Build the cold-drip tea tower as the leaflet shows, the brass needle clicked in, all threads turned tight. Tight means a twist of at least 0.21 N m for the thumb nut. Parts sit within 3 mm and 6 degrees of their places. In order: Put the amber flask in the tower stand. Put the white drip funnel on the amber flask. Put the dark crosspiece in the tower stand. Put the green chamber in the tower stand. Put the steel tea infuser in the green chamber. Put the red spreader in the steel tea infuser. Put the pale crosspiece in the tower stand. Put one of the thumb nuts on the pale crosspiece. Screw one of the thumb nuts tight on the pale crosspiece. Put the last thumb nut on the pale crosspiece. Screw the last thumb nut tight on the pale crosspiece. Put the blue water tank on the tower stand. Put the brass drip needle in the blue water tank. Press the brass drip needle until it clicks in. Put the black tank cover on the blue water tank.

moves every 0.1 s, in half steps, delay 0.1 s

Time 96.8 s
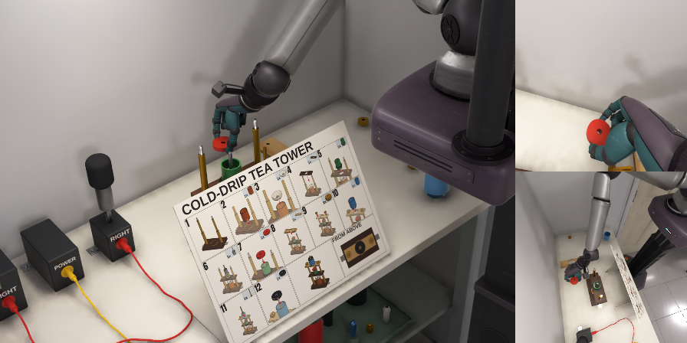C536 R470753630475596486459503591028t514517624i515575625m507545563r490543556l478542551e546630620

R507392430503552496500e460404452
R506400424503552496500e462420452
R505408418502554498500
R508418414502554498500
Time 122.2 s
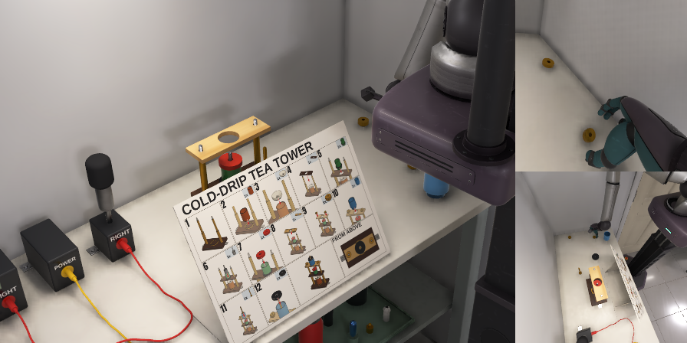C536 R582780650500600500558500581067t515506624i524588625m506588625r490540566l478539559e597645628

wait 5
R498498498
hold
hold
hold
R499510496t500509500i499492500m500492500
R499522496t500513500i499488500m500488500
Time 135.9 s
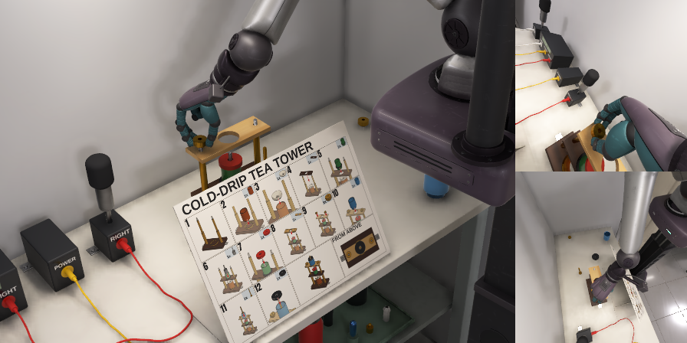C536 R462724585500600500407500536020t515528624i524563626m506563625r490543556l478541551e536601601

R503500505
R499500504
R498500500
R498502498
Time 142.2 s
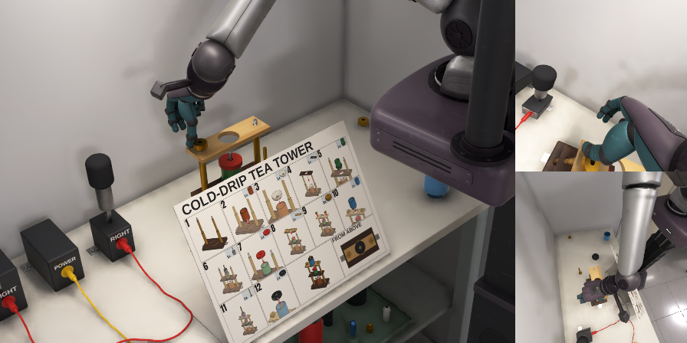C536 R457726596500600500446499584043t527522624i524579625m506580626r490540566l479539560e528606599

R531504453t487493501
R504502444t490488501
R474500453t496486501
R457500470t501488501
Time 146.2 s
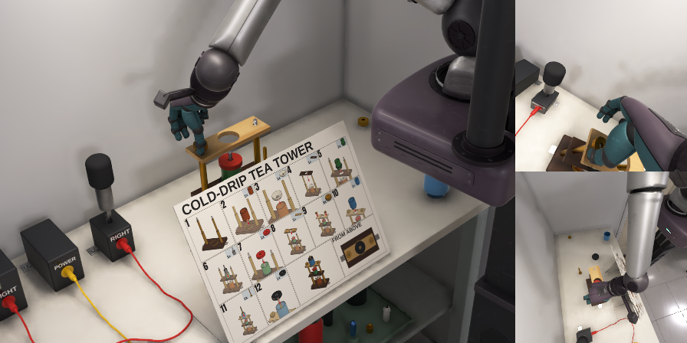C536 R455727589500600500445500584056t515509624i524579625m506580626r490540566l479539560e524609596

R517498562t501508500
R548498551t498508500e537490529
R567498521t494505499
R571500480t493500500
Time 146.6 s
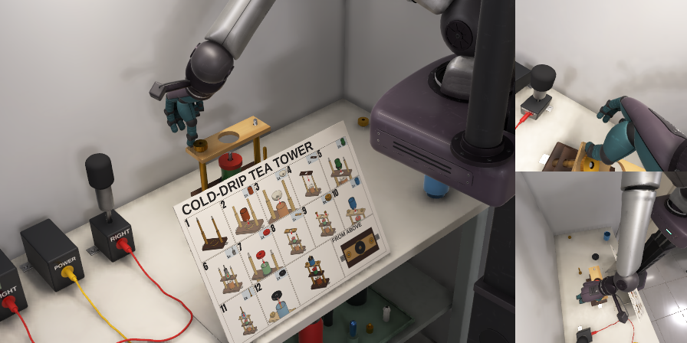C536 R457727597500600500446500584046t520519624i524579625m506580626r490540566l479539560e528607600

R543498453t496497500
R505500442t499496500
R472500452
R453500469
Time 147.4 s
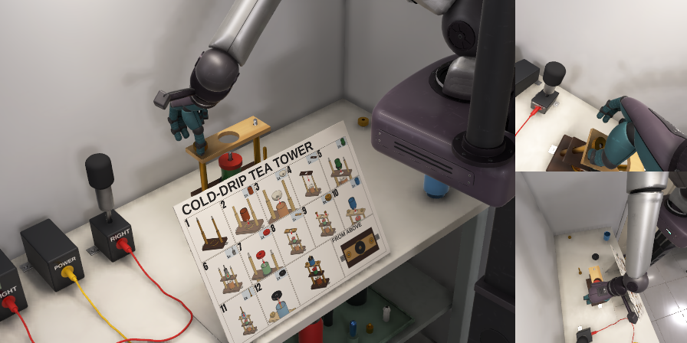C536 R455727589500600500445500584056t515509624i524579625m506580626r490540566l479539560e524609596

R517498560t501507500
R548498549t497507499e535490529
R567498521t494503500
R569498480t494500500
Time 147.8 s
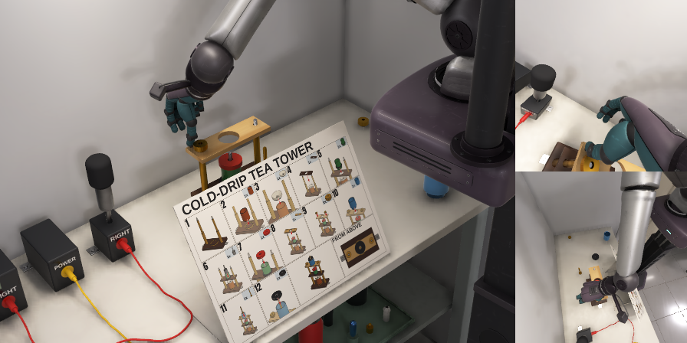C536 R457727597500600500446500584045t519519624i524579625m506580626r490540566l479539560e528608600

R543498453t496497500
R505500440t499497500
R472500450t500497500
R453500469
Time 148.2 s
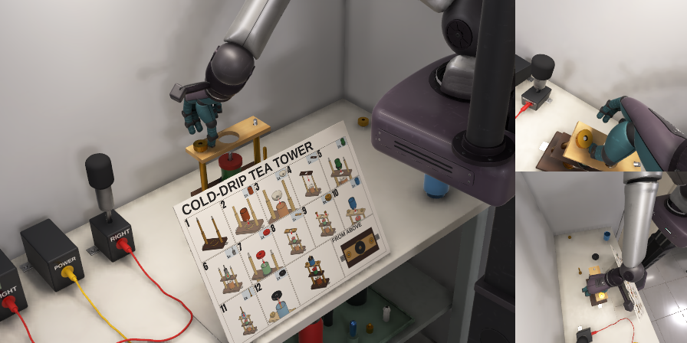C536 R462727591500600500445500584049t514516624i524579625m506580626r490540566l479539560e527607598

R449498491t503499500
R454498516t504502500
R468496539t505506500
R489498559t502507500
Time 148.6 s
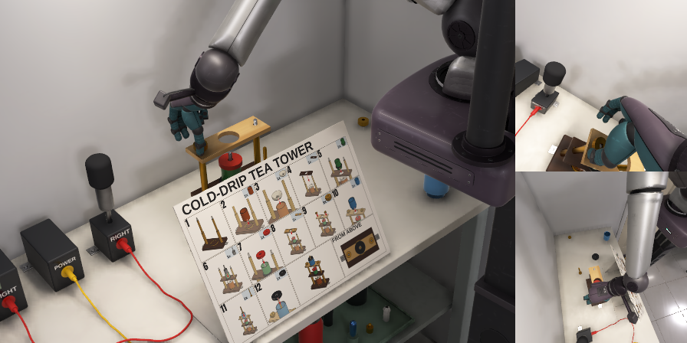C536 R455727589500600500445500584055t516509624i524579625m506580626r490540566l479539560e524609596

R517498560t500507500e528500527
R548498549
R568498519t494503500
R569498480t494500500
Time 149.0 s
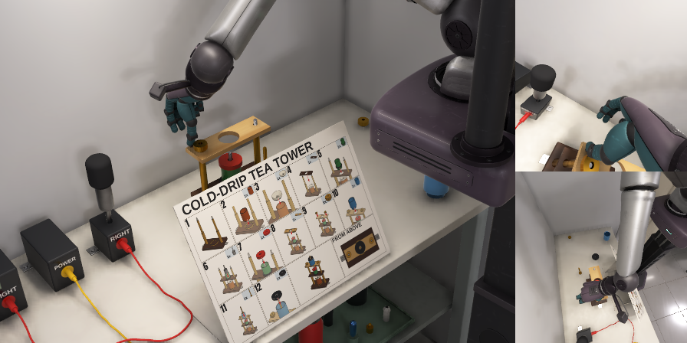C536 R457727598500600500446500584046t519519624i524579625m506580626r490540566l479539560e528608600

R549498446t497497500
R516500424t499497500
R497498428t500497500
R493498452
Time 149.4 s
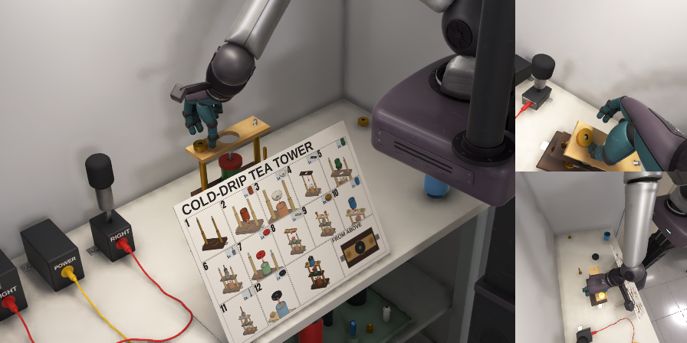C536 R463727590500600500445500584049t514516624i524579625m506580626r490540566l479539560e527606597

hold
hold
hold
hold
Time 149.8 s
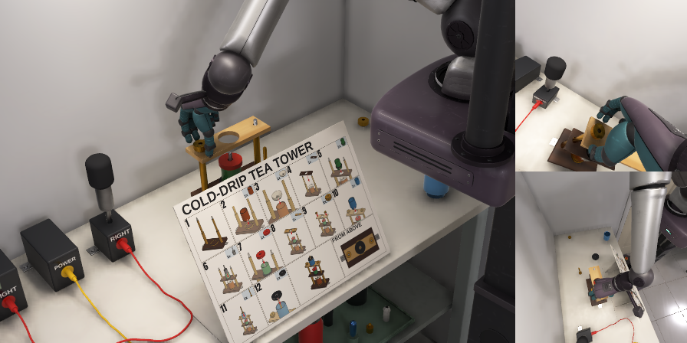C536 R462727585500600500445500584050t514515624i524579625m506580626r490540566l479539560e525606596

Rt501506500i500494500m500494500
Rt501512500i500488500m500488500
R502498500500502500500i500488500m500488500
R502498500500504500500t500511500i500488500m500487500
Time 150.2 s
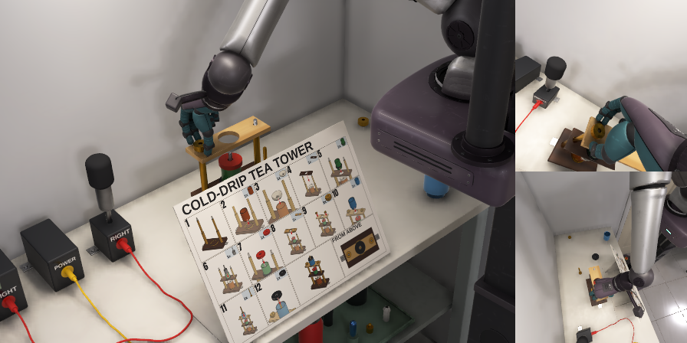C536 R462727585500600500446500584030t515524624i524569625m506570626r490540566l479539560e525606596

R502498500500506500500t500510500i500490500m500494500
R502500500500508502500t500502500i500495500m500494500
R502500498500514502500t501505498i499498499m500497498
R502500498500520500500t502518494i498492497m500491496r500500498l500500498
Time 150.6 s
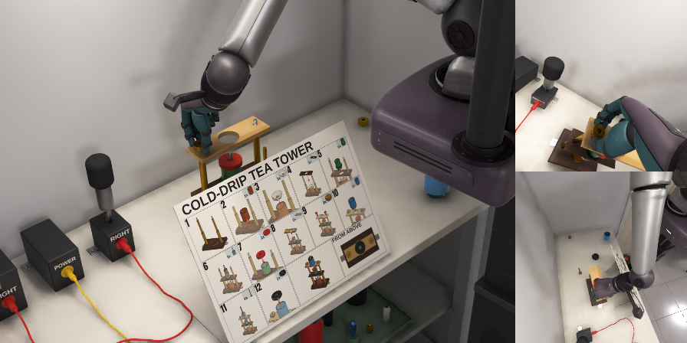C536 R462727585500600500449500586022t515527625i524564626m506563626r490540566l479539560e525607596

R502500498500534500500t504531488i498486495m499486493r500500497e483518495
R502498500500548500500t505532487i498484494m499484493l501500497
R502498500500558500500t506533486i497484494m499483492r500500497
R502498500500562500500i497484494r500500497l501500498
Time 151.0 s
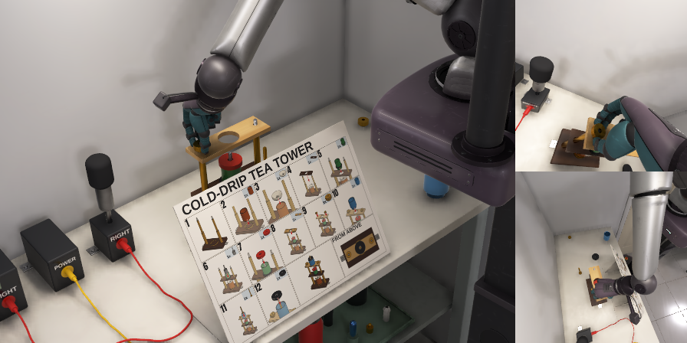C536 R462727585500600500469500595018t511530624i524562625m506563625r490540562l479539557e522610594

R502498500500564500500t510532486l500500498
R504498499500564500500r500500497l500500498
R502498498500564500500
R502498498500564500500t510533486r500501497l500501498
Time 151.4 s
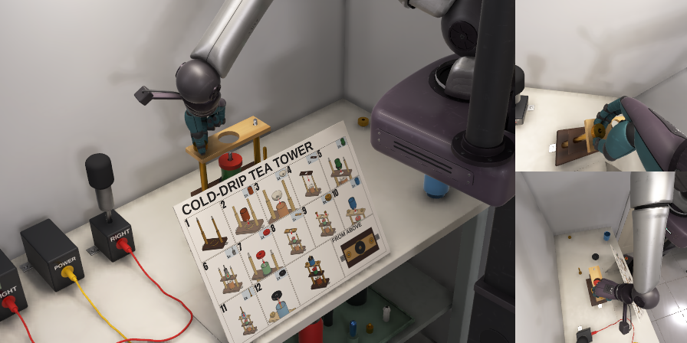C536 R462727585500600500503500600018t512530624i525562625m507563625r491540559l479539554e517614592

R500498500500564500500
R500498500500562500500
R500498500500550500500t510532486r499501499l500501498
R502498500500536500500
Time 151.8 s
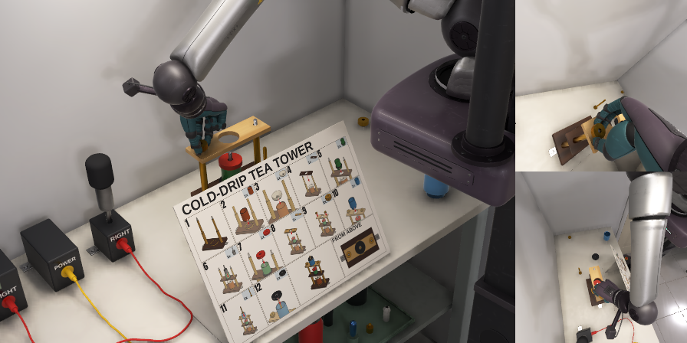C536 R462727585500600500536500593018t512530624i525562625m507563625r490541557l479541552e514618590

R502498500500522502500
R502498500500512502500t511533486i496484494r500501499l500501499
hold
hold
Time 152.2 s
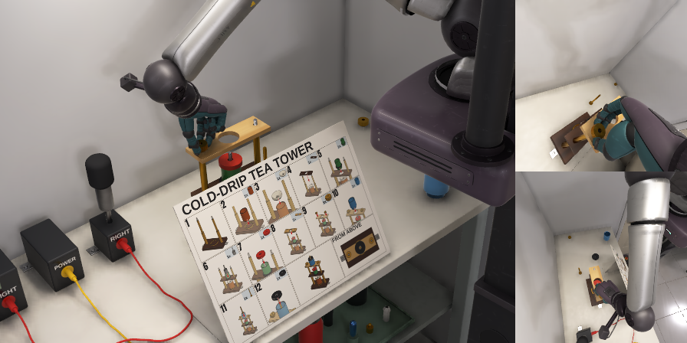C536 R462727585500600500544500590018t512530624i524562625m507563625r490542556l478542551e513619590

hold
R502498498500522500500t513536483i497481493m499481491r500501500
R502498500500544500500t513537482i497481492
R500498500500562500500
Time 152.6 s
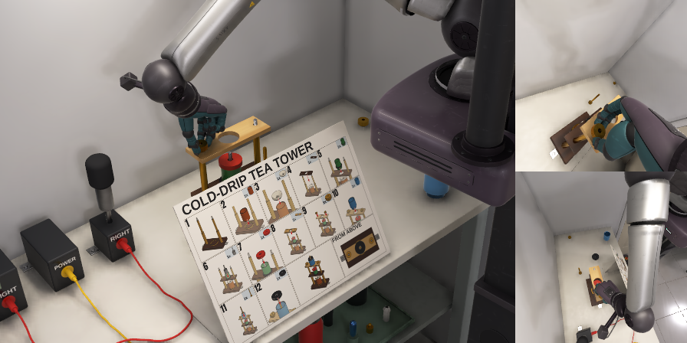C536 R462727585500600501552500586018t513530624i524562625m508563625r490543556l478542551e513621589

R500498500500570500500m497480490
R500498500500572502500
R502498500500570502500t515538482m497479489
R505498497498556500500
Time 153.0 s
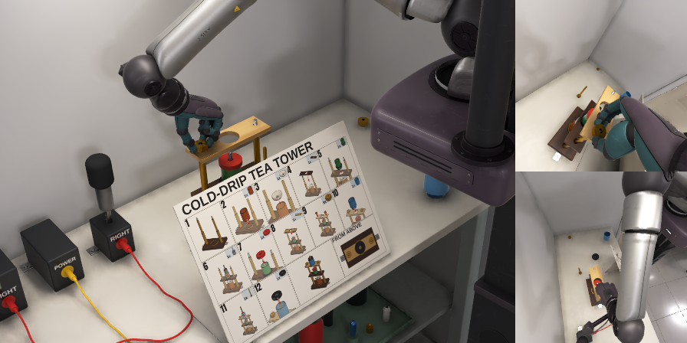C536 R462727586500600501579500561017t517531624i524560624m507564626r490543556l478542551e511626589

R505498495498540500500t509536483i497484494m498477489
R505498495498524500500
hold
R505498495500508500500m494476488
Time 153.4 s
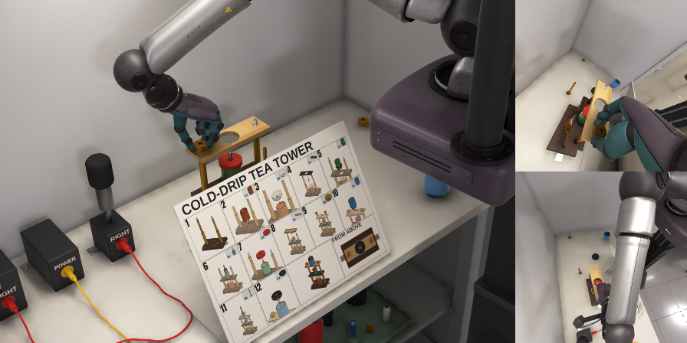C536 R462727586500600500588500547017t516530624i524560625m511565626r490543556l478542551e510628589

hold
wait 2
R504498499500500500500
hold
hold
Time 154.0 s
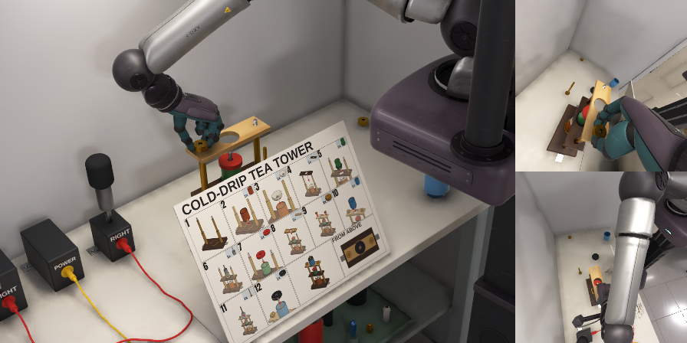C536 R462727586500600501589499546017t516530624i524560625m510565626r490543556l478542551e510628589

hold
R504498501500500500500t511537482i497485494m495475487
hold
hold
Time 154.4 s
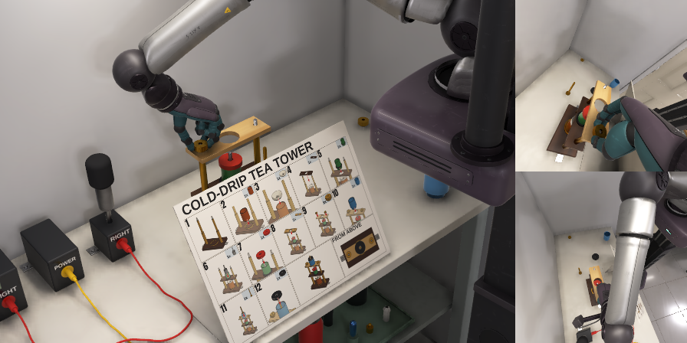C536 R462727586500600501588499547017t516530624i524559625m507565626r490543556l478542551e510628589

R504498499
R504498501500500500500
hold
hold
hold
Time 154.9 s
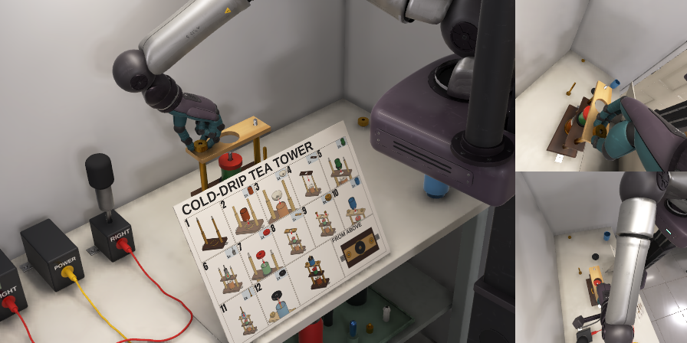C536 R462727586500600501588499548017t516530624i524559625m507565626r490543556l478542551e510628589

hold
R504498499t506522492i498493497m499486494
R505498495498506502500t501502500i500499500m500498500
R505498493498508502500t500498500i500502500m500502500
Rt501496500i500504500m500504500
Rt501492499i500510500m500508499r500499502l500499501
Rt500486500i500517500m499513499l500498504
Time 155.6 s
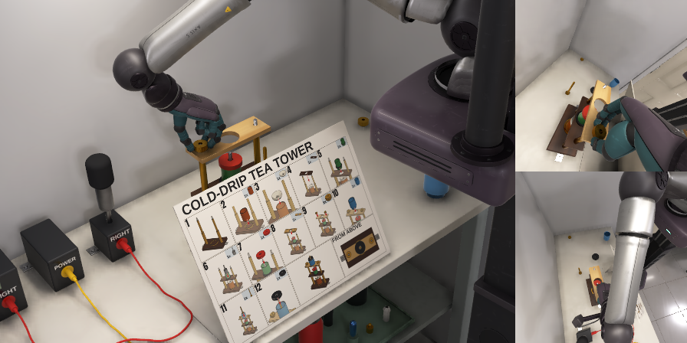C536 R462727586500600500589500546024t516527624i524563625m507568626r490543556l478542551e510628590

Rt499490501i500517500m499508500r500498506l501497504
Rt499495501i499508500r500499504l501498505
Ri499500500l500500503
Rt500501500r500500502l500500503
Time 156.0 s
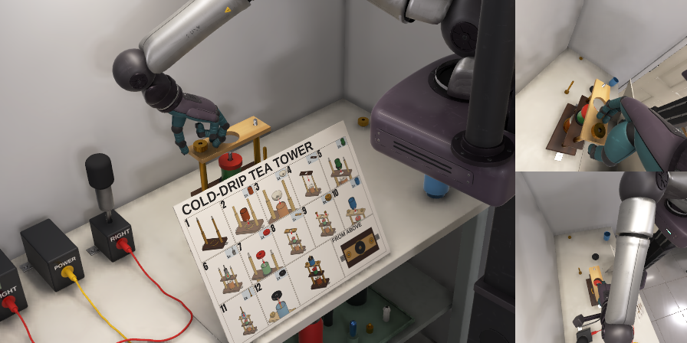C536 R462727585500600500589500545048t515515625i524579625m506578626r490541561l479539556e510628590

Rr500500502l500500503
Rl501500502
R504490499r500500502l501500502
R504474499r500500502
R506458503
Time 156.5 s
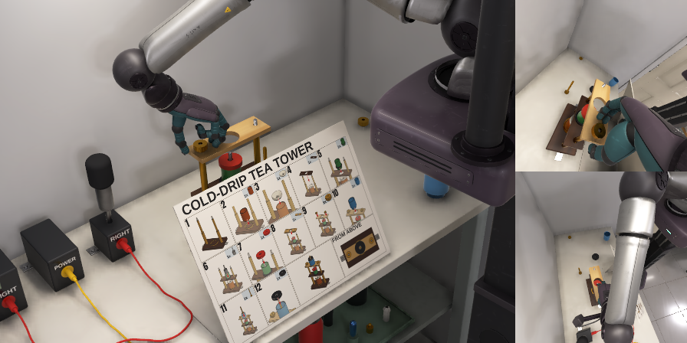C536 R462726585500600500589500545046t515516625i524577625m506577626r490541564l479539559e511628590

R510452510500496500500r500499501
R522454522500490500500
R536464539498484500500
R552474558498476500500
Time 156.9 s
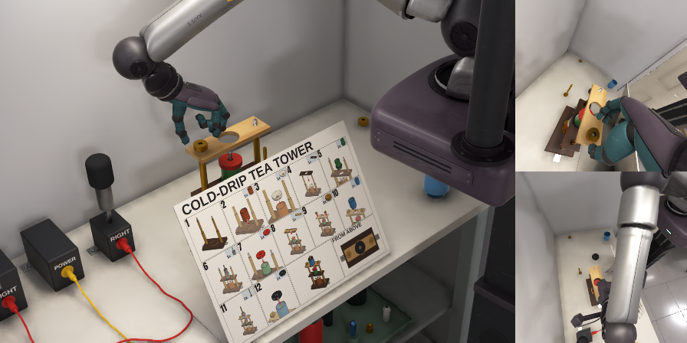C536 R463719587500600500588500548046t515516625i524577625m506577626r490540566l479539560e514622592

R569486578496468499500
R582494594496460497500
R592502606496454497500
R598508611496452497500
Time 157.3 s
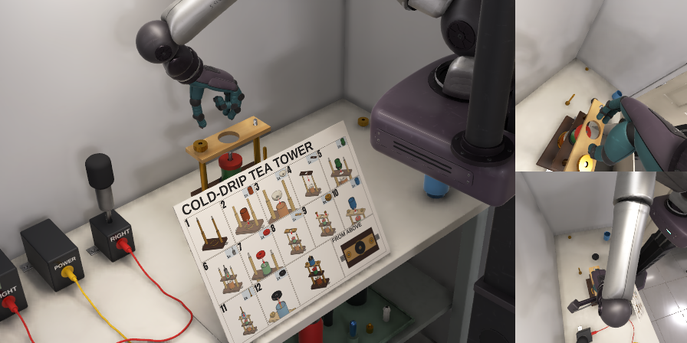C536 R474717599501600498578501562046t515516625i524577625m506577626r490540566l479539560e525614600

R599514614496450497500
R599520614498448498500
R598528611499448496500
R596536609499448496500
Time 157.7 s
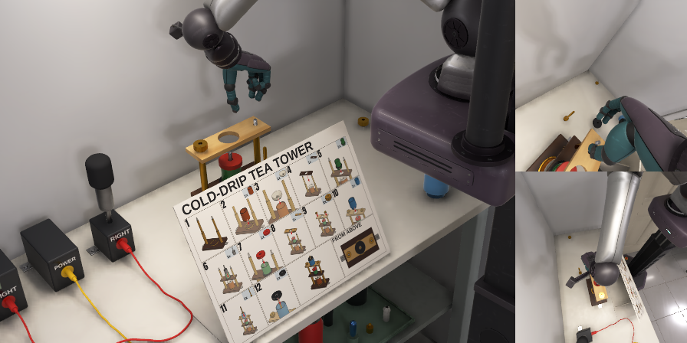C536 R488720617503600497558501581046t515516625i524577625m506577626r490540566l479539560e539608608

R594546607499448496500
R592554606499448496500
R591560604499448496500e574512540
R589562602499448496500e572520540
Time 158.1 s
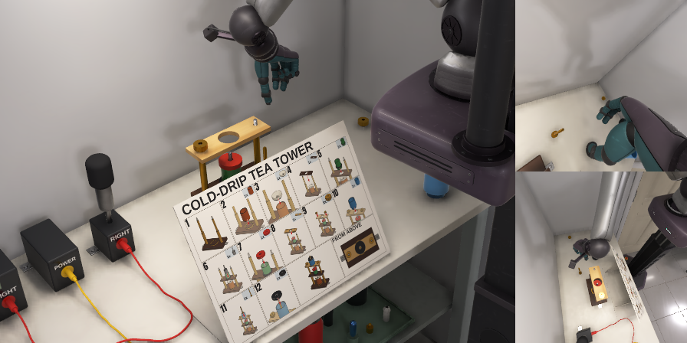C536 R503727635506600497533501594046t515516625i524577625m506577626r490540566l479539560e551607614

R588566599501448496500e570526539
R588568599501448496500e568532537
R588570599501448496500e569538535
R586570599501448496500e571542533
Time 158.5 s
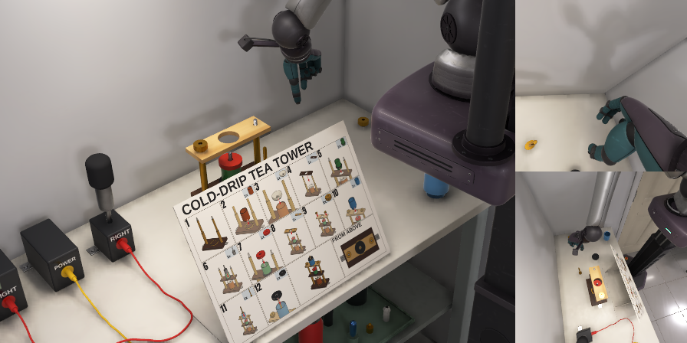C536 R517738651509600499505501600046t515516625i524577625m506577626r490540566l479539560e562612620

R586570599500448498500e573552534
R586572599502448498500e577560532
R586574599503448496500e584570532
R586574599503448496500
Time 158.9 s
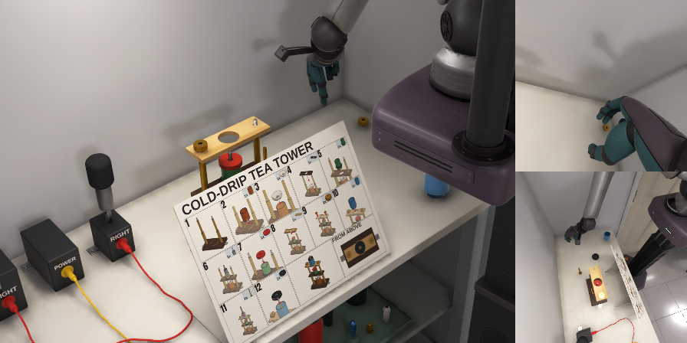C536 R530749667511599502477501597046t515516625i524577625m506577626r490540566l479539560e573620625

R586574599503450496500
R586576597505450497500
R584580595504452499500
R578580587504454499500
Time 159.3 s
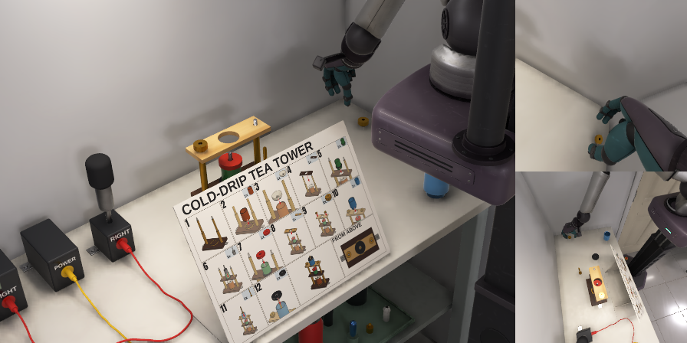C536 R543761683512599506450501587046t515516625i524577625m506577626r490540566l479539560e588635629

R569578578504460499500
R556572561504470499500
R539566542502480498500
R524552525
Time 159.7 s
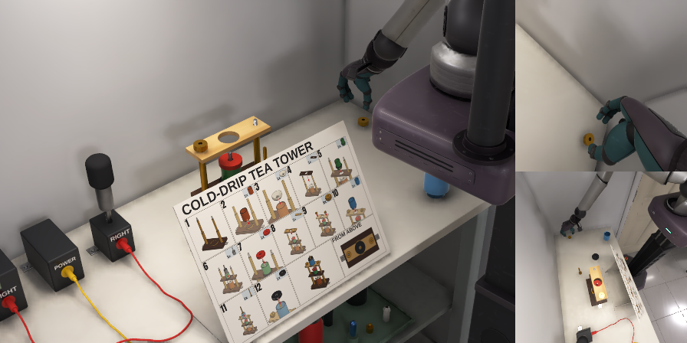C536 R553774695511599510433500574046t515516625i524577625m506577626r490540566l479539560e599653628

R512534510502494500500
hold
hold
hold
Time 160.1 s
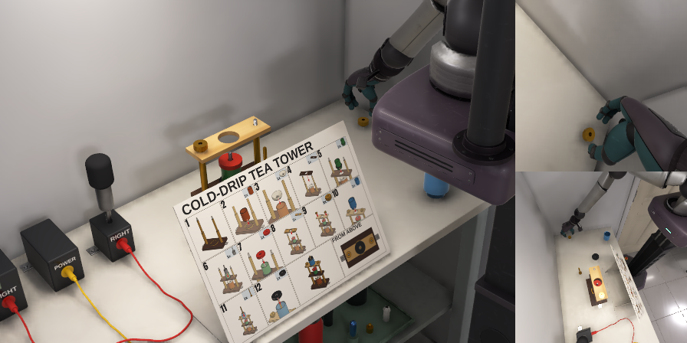C536 R556780697511599511430500572046t515516625i524577625m506577626r490540566l479539560e600660626

hold
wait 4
R497498495
hold
hold
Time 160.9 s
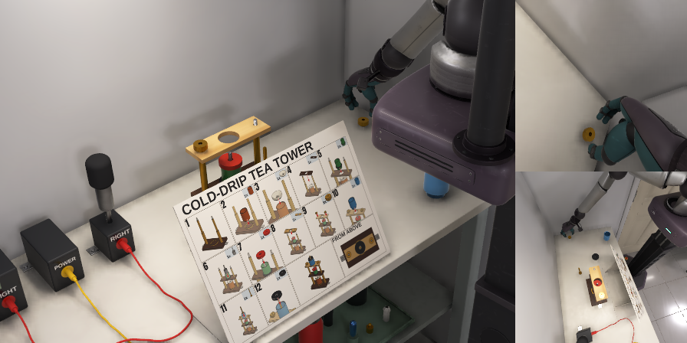C536 R555780697511599511430500572046t515516625i524577625m506577626r490540566l479539560e600660626

hold
hold
R500508500t500502499m500498499
R500522500t500505499i500498500m500497499r500501499l500500498
R502536500t500502500i500500501m500498500r499500500l500500499
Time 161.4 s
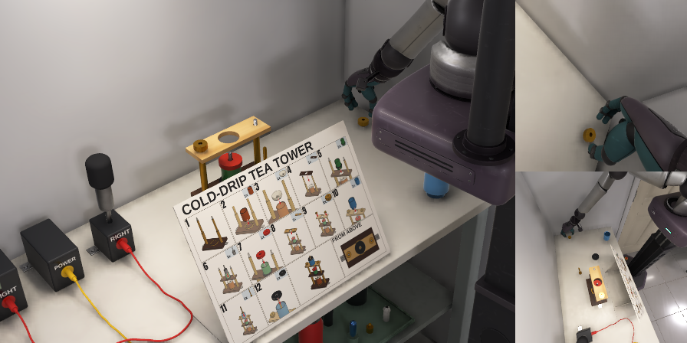C536 R555780698511599511430500572044t515517624i524577625m506576625r490540566l479539560e600661626

R504542501t500503500i500498500m500498500r500500499l500500498
R504540503t500500501i500499500m500499500r500500501l500500501
R504532503t500504500i500497500m500498500r500500499l500500499
R502520500t500499500i500499500m501500500r500500501l500500501
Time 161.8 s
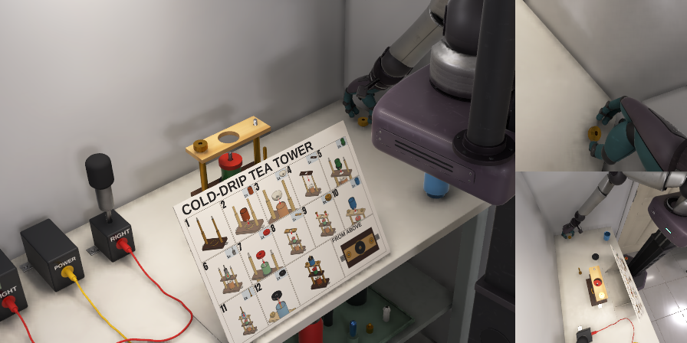C536 R556787698511599511430500572040t515520624i523575625m506574625r490540565l479539559e599669625

R502510498
Rm500501500
R500500498
hold
